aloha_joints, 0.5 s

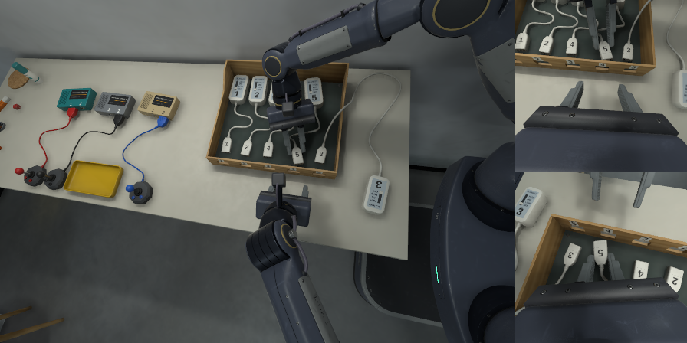R joints 8 49 -6 69 18 78 54, 540 -194 33, -20 58 -79, 95 32 0, 25. L joints 17 71 65 80 128 -54 -43, 539 -76 55, 0 -64 -77, -100 0 0, 64. Torso joints 432. Camera 484 75 672, 22 -28 -94, -97 -18 -17
[0.302, 1.243, 1.127, 1.403, 2.237, -0.944, -0.742, 0.58, 0.135, 0.864, -0.108, 1.200, 0.315, 1.354, 0.950, 0.23, 0.432]

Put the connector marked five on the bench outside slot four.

[0.302, 1.243, 1.127, 1.403, 2.237, -0.944, -0.742, 0.58, 0.139, 0.771, -0.130, 1.373, 0.421, 1.150, 1.079, 0.00, 0.432]
